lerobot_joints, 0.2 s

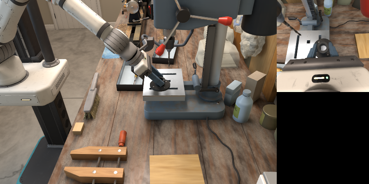R joints -75 39 90 -130 -18 116, 202 719 1033, -6 66 -75, 100 9 0, 40. Torso joints 548. Camera 958 725 1537, -80 -10 -59, -7 100 -7
{"j1.pos": -74.8, "j2.pos": 39.1, "j3.pos": 89.9, "j4.pos": -130.3, "j5.pos": -17.6, "j6.pos": 116.3, "grip.pos": 36, "t1.pos": 547.8}

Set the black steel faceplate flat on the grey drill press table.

{"j1.pos": -79.1, "j2.pos": 39.4, "j3.pos": 91.1, "j4.pos": -130.5, "j5.pos": -14.3, "j6.pos": 119.4, "grip.pos": 0, "t1.pos": 548.0}
